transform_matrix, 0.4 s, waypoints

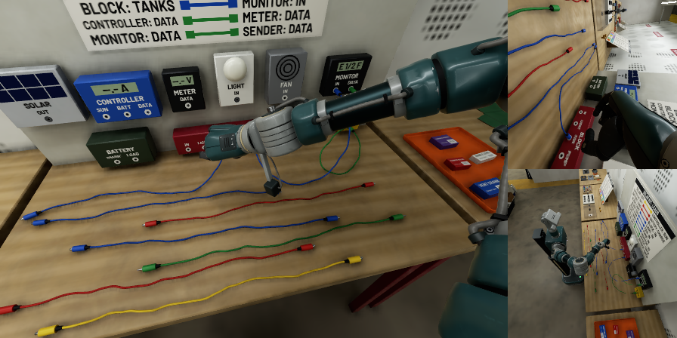R 571 -33 151, 73 -4 -68, 5 100 0, 14, tips 17 26 107, 17 68 108, 7 43 74, -10 40 66, -22 39 60. Base. Head -12 45. Camera 133 -20 522, 69 -15 -71, -21 -98 0
matrix: -0.683 0.045 0.729 0.571 0.028 0.999 -0.035 -0.033 -0.730 -0.003 -0.683 0.151; gripper: 0.014; thumb: 0.017 0.026 0.107; index: 0.017 0.068 0.108; middle: 0.007 0.043 0.074; ring: -0.010 0.040 0.066; little: -0.022 0.039 0.060
base: 0.000 0.000 0.000
head: -0.210 0.784

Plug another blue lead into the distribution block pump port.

matrix: -0.684 0.471 0.558 0.594 0.333 0.881 -0.336 -0.072 -0.650 -0.044 -0.759 0.108; gripper: 0.015; little: -0.021 0.039 0.060
